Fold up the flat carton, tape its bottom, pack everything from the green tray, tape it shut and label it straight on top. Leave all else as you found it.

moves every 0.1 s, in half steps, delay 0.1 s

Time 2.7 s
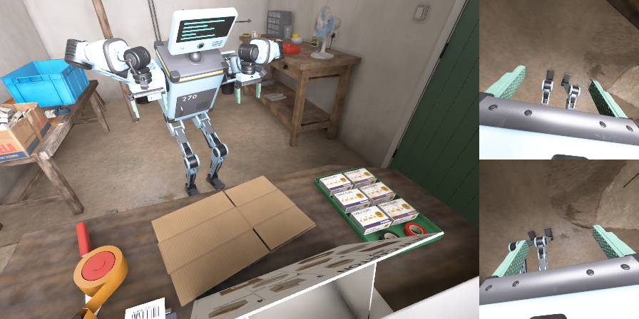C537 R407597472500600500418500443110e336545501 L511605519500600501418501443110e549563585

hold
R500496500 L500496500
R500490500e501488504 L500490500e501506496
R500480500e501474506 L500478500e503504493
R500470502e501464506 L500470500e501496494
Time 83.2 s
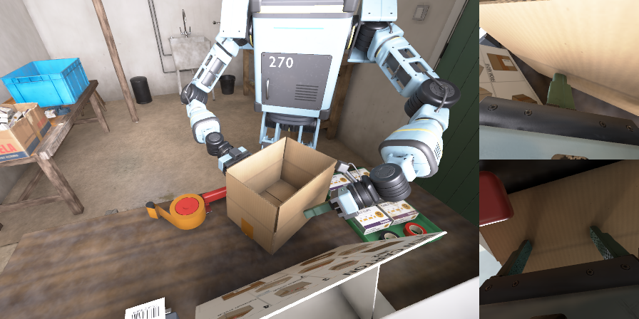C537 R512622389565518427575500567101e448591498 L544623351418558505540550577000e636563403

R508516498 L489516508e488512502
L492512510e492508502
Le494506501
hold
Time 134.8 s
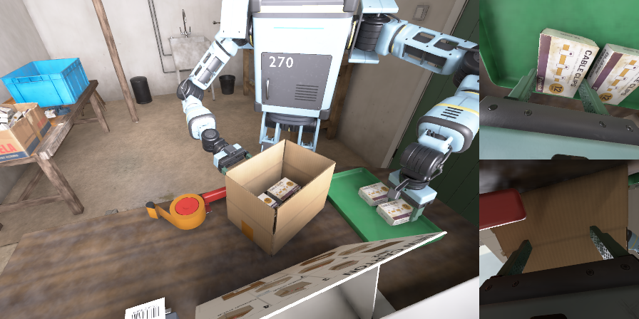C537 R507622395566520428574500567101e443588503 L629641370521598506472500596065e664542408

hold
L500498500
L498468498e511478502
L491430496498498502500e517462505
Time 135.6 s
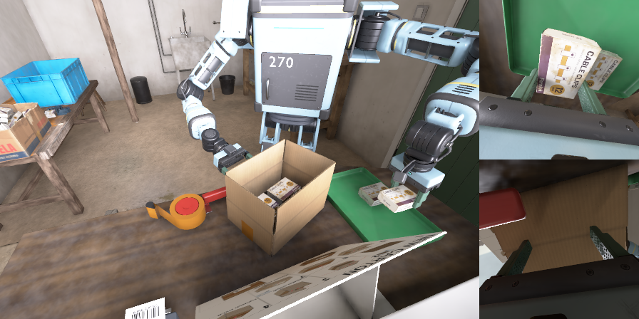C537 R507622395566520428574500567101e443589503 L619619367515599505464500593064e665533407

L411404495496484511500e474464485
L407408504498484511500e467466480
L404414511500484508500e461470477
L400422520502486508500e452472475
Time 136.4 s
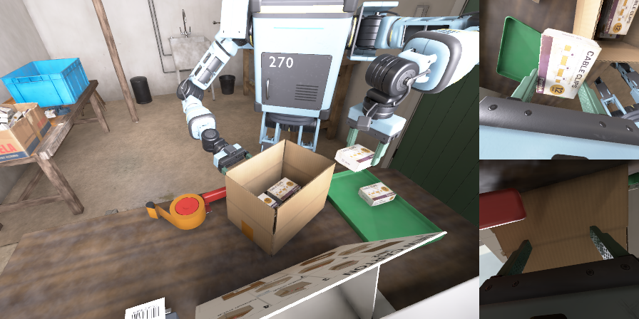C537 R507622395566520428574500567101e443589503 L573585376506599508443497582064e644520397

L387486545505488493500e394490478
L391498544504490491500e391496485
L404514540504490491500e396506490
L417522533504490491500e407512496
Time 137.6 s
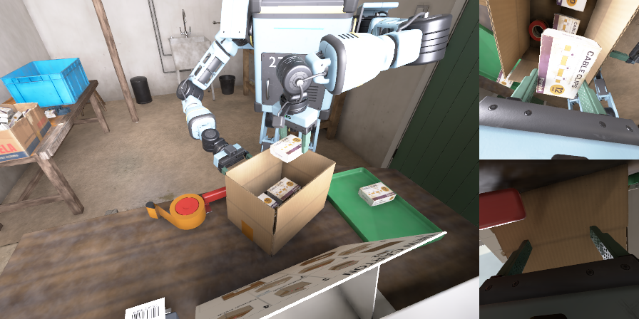C537 R507622395566520428574500567101e443588503 L541592389515598514433500575064e606524394

L513602512e500548500
L505600503500500500500e489548504
L500600500e483554505
L500596502e485556505
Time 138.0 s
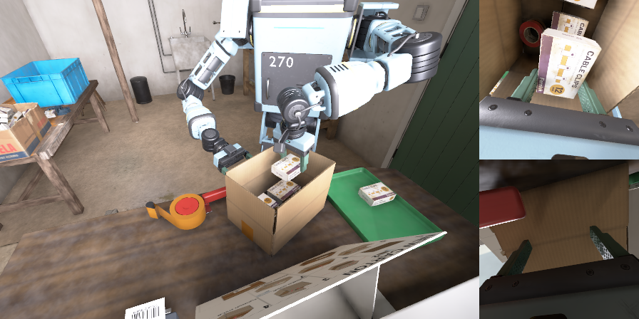C537 R507622395566521428574500567101e443589503 L542617390516598515433500574064e605535395

L500572500e487542507
L500550500498500500510e491528506
L500526500
L500510500
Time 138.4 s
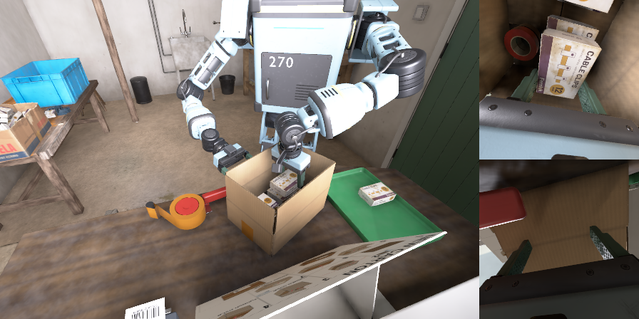C537 R507622395566521428574500567101e443589503 L542626390516598514433500574075e603542396

hold
L500500500
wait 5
L500498500
hold
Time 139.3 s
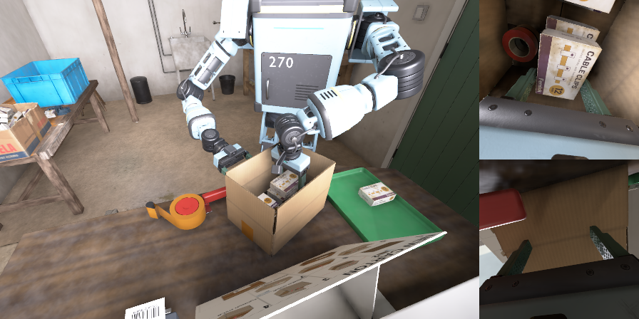C537 R507622395566520428574500567101e443589503 L542626390516598514433500574074e603542396

hold
hold
L500466500
L500430500
L500398498
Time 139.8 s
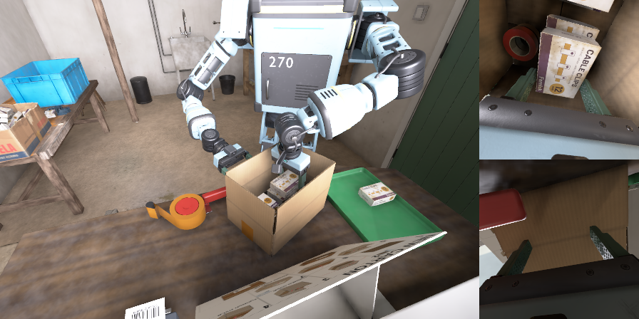C537 R507622395566520428574500567101e443589503 L542619390516598514433500574074e605538395

L502386502e517432493
L506380501e520426496
L516388501e528436498
L554420505503506495500e553454498
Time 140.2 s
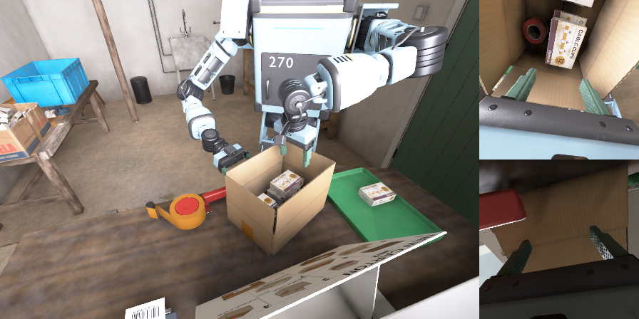C537 R507622395566520428574500567101e443588503 L543597390516598514433500574074e610523394

L593458508505512493503e577472497
L615492505506516491500e592488500
L621514504506516489500e591500504
L620538500506516489500e585512507
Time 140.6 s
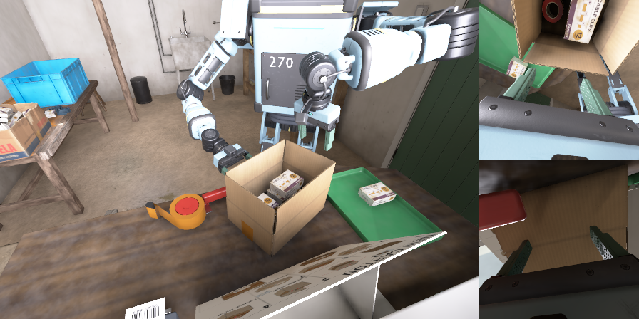C537 R507622395566520428574500567101e443589503 L563589392522596515440501580077e628520394

L613554496506518489500e576520511
L604566491504520491500e564526512
L596572489504520491500
L587572489504518491500
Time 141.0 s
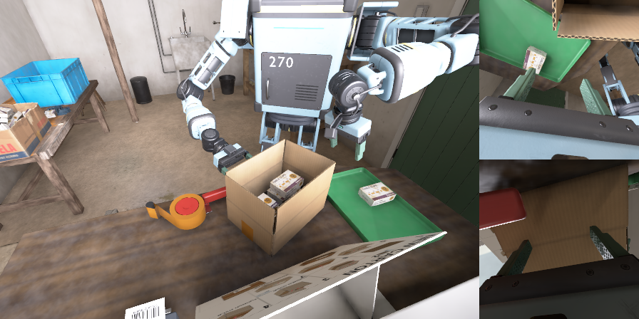C537 R507622395566520428574500567101e443589503 L587601391530594515451502587077e642525397

L577566487505516493500
L569564488505514493500
L565564489503514493500
L561560490503512495500
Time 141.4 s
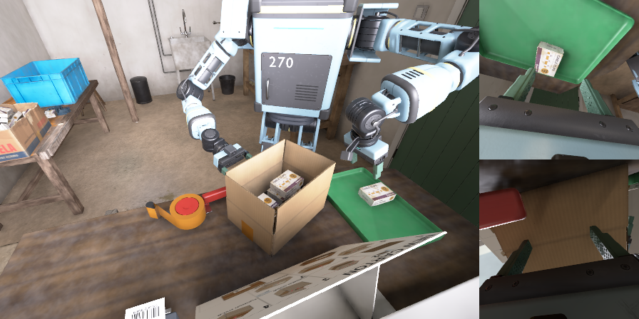C537 R507622395566520428574500567101e443589503 L603616388537592514462501592077e650532399

L555552491503510495500e516516507
L535532493501506496500
hold
L500500500500502500500
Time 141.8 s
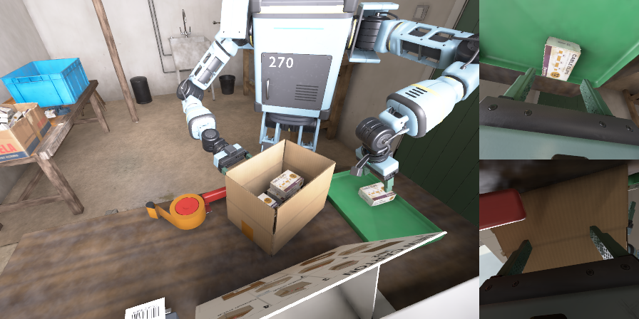C537 R507622395566520428574500567101e443589503 L613625386541590514468500595077e652534400

hold
hold
L509526502
L520552506
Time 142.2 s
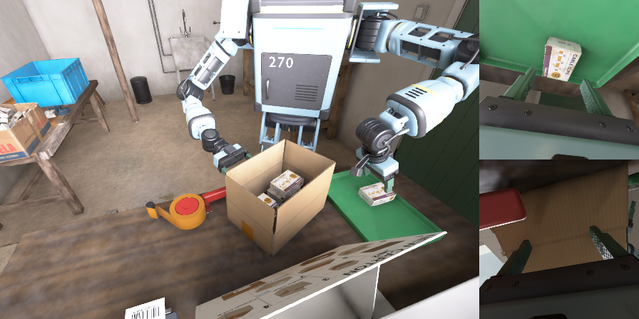C537 R507622395566520428574500567101e443589503 L613625386540590513469500595077e652535400

L522558510500500502500
L522548506
L520544506
L518540507500500500477
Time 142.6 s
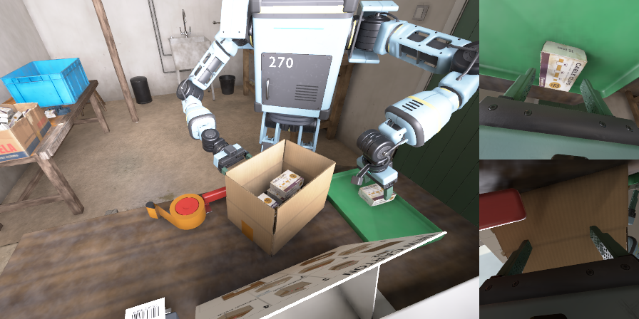C537 R507622395566520428574500567101e443589503 L617637388540591513468500595077e653541401

L511524504
hold
hold
L500496500
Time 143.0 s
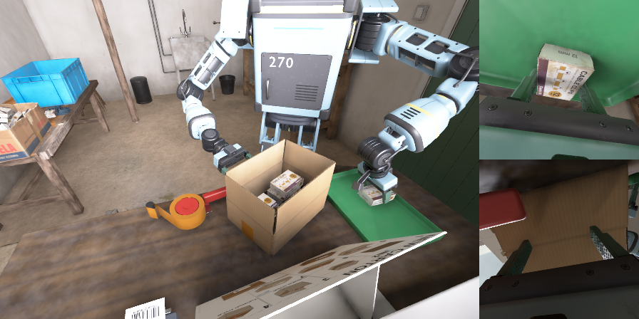C537 R507622395566520428574500567101e443589503 L619641389540591514469500595065e653542402

L498464500e508474500
L493426497498504500500
L479404488497526507500
L464402483500552510500
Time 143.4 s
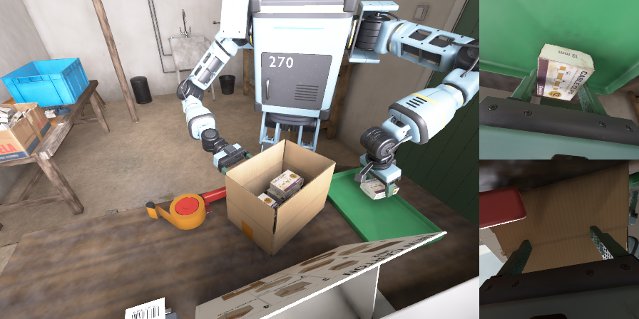C537 R507622395566520428574500567101e443589503 L617628388539592509476500597064e657535402

L448396476500568512500
L436394474500574512500e498440498
L425396474503578514500e489440496
L420400477504580511500e483446495
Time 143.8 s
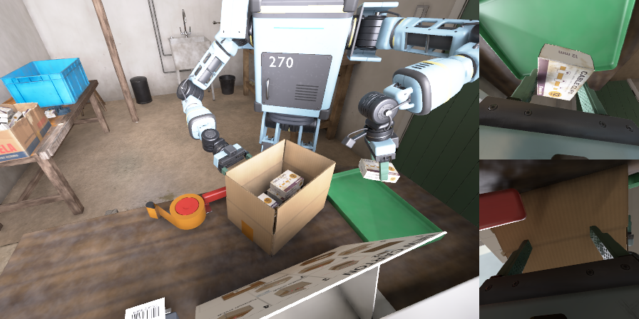C537 R507622395566520428574500567101e443589503 L602603382527596490537499593064e657523402

L410408477504580511500e474454493
L402418481502580512500e465460491
L392430481500584512500e459468488
L382442483498586513500e452478485
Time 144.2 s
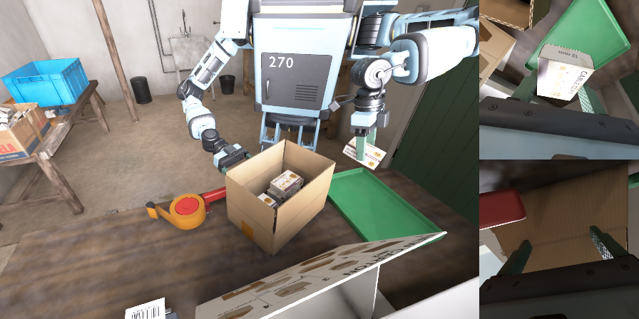C537 R507622395566520428574500567101e443589503 L583588378512597480579503561064e650514400

L374456484495586513500e444486485
L370472483490586512500e440496484
L368486482484584511500e433504483
L370500481481582508500e429514482
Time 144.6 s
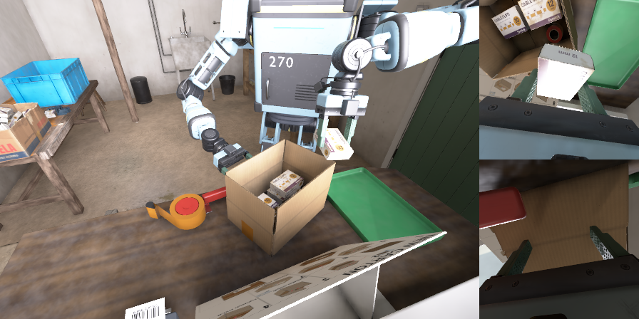C537 R507622395566520428574500567101e443589503 L556581375489596474599512502064e636512397

L374510480478580504500e424518485
L380518479478574502500e422522489
L394520480479564498500e425522493
L413524481483554495500e430522496
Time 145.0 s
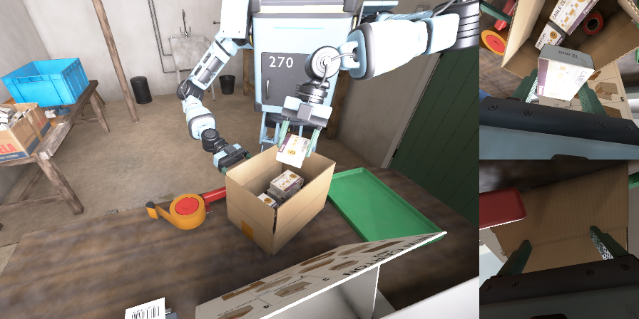C537 R507622395566520428574500567101e443588503 L530584370473592471585509448064e620516394

L425524482486546493500
L438520484489538494500
L464514491493524495500
L487506496
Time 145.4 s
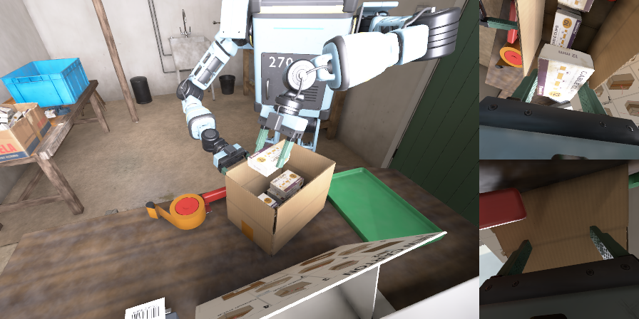C537 R507622395566520428574500567101e443589503 L517588367469591472567500426064e608520394

hold
hold
hold
hold
L502502498
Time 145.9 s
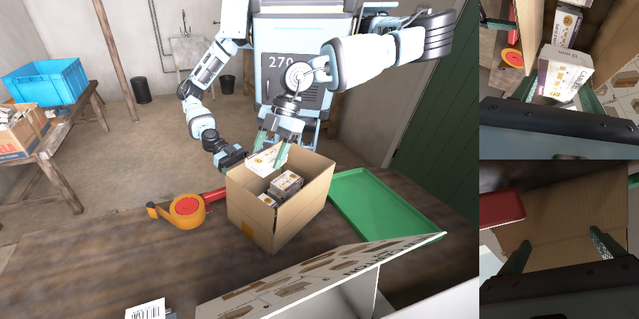C537 R507622395566520428574500567101e443589503 L517588367469591471567500426064e608520395

hold
hold
hold
L491540496
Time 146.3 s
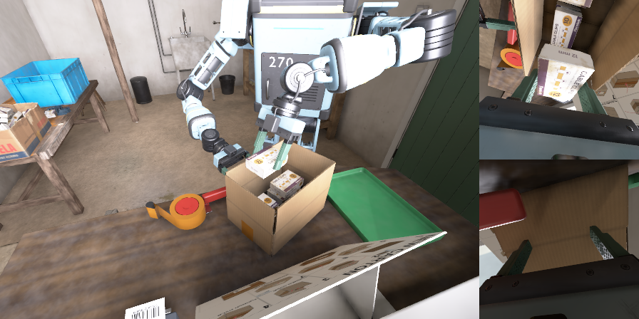C537 R507622395566520428574500567101e443589503 L517588367469591471567500426064e608520395

L484582489
L486606493
L495602495e478554504
L500600500e481552508
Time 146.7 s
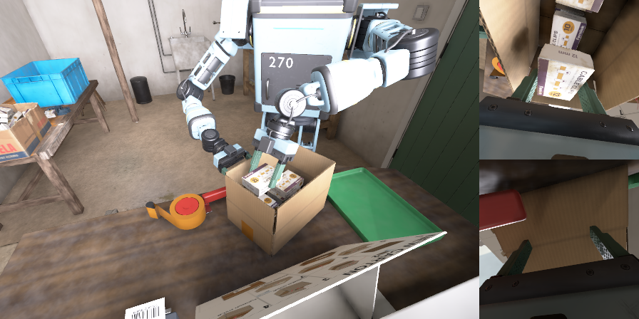C537 R507622395566520428574500567101e443589503 L514608365469591472567500426064e603532395

L502594502e484554509
L500576502e485546509
L500554500500500500510
L500526500
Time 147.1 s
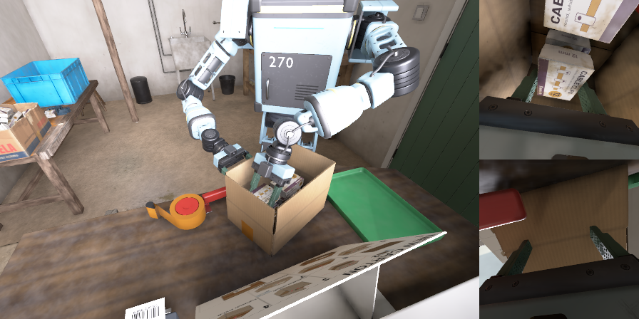C537 R507622395566520428574500567101e443589503 L514625365469591471567500426068e599542397

L500508502
hold
hold
hold
R485452497484486524497 L500464500
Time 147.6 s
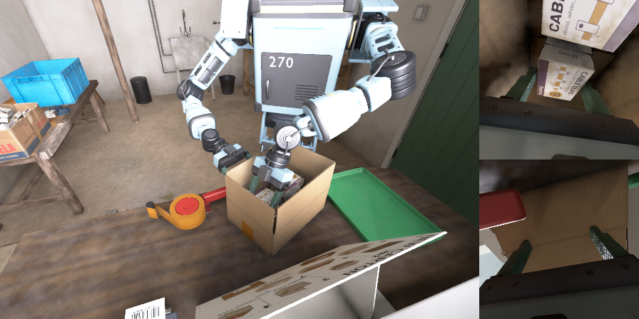C537 R507622395566520428574500567101e443589503 L514626366469591471567500426074e599543397

R468404492467472549496 L500424500
R457380490459466559500 L500390498
R462388495458464557500 L502382502502498500500e521428492
R462386495456460556500 L505376503503494504500e523426493
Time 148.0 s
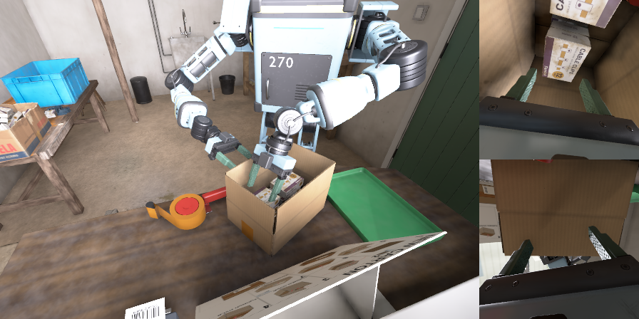C537 R501603394571528435553539575097e430570497 L515609365469591471567500426074e603530395

R465386497454458556495 L510384510505486507505e532434496
R469392496451456553500 L525418524518464517500e548458496
R474398493451452551497 L540446535528438529504e566476495
R483410487450448547500 L549466541533424532500
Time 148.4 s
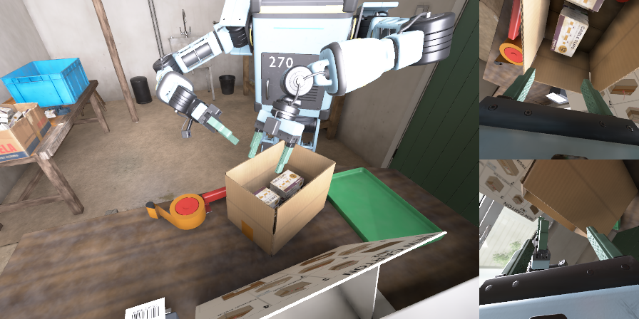C537 R493579393576538447506577564088e425558493 L518587369466590473580513441084e614520394

R494426481450444545496 L551478543534422528504
R505444473451442542500e522476426 L551484541535420524500
R513468465453440540500e534476416 L549490541535418520505
R525494454455440540500 L549498541532418518500
